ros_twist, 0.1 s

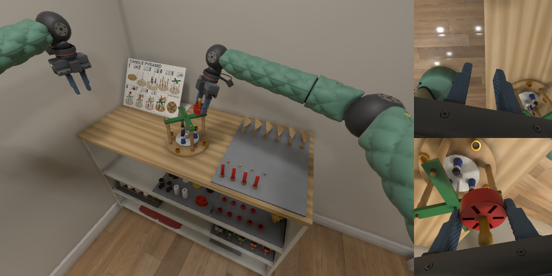R 814 183 233, -19 29 -94, -84 -54 1, 59. L 715 630 320, 0 0 -100, 88 -47 0, 31. Base. Head 11 40. Camera 148 23 646, 75 15 -65, 19 -98 0

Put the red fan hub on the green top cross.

right_twist: {linear: {x: 0.066, y: 0.183, z: 0.069}, angular: {x: 0.00, y: 0.00, z: 0.00}}
right_gripper: {position: 0.049}
left_twist: {linear: {x: 0.000, y: 0.000, z: 0.000}, angular: {x: 0.00, y: 0.00, z: 0.00}}
left_gripper: {position: 0.031}
cmd_vel: {linear: {x: 0.000, y: 0.000}, angular: {z: 0.00}}
head: {pan: 0.00, tilt: 0.00}
